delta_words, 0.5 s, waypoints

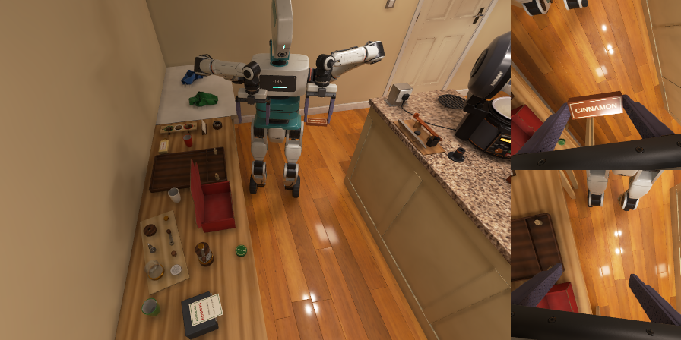R -32 738 1022, 0 100 0, 98 0 -18, 128. L 275 719 991, -4 97 -25, 99 0 -13, 98. Base. Camera 1090, -2 73 68, 100 3 0

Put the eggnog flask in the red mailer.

R left 114 down 41 away 33 tipaway 2 cw 27 tipleft 1 close 15 L away 1 tipaway 0 close 3 B500500500
